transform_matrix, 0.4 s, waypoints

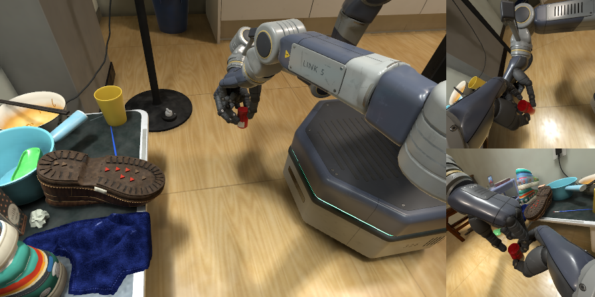R 446 -50 362, -27 79 -54, 94 33 0, 20, tips 14 29 124, 23 64 126, 7 64 126, -10 43 56, -22 42 50. L 443 -44 391, -6 5 -100, -40 91 7, 21, tips 15 -22 125, 15 -72 125, 6 -44 74, -10 -40 66, -21 -39 59. Camera 603 472 794, -15 -68 -71, -98 18 3
right matrix: -0.182 0.944 -0.274 0.446 0.513 0.329 0.793 -0.050 0.839 0.003 -0.544 0.362; gripper: 0.020; thumb: 0.014 0.029 0.124; index: 0.023 0.064 0.126; middle: 0.007 0.064 0.126; ring: -0.010 0.043 0.056; little: -0.022 0.042 0.050
left matrix: -0.913 -0.404 -0.060 0.443 -0.407 0.912 0.046 -0.044 0.036 0.066 -0.997 0.391; gripper: 0.021; thumb: 0.015 -0.022 0.125; index: 0.015 -0.072 0.125; middle: 0.006 -0.044 0.074; ring: -0.010 -0.040 0.066; little: -0.021 -0.039 0.059

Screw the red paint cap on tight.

right matrix: -0.182 0.944 -0.274 0.446 0.513 0.329 0.793 -0.050 0.839 0.004 -0.544 0.362; gripper: 0.005; thumb: 0.017 0.054 0.115; index: 0.021 0.051 0.122; middle: 0.006 0.052 0.121; little: -0.021 0.041 0.051
left matrix: -0.913 -0.403 -0.060 0.443 -0.406 0.913 0.047 -0.044 0.036 0.068 -0.997 0.391; gripper: 0.004; thumb: 0.015 -0.034 0.125; index: 0.016 -0.061 0.125
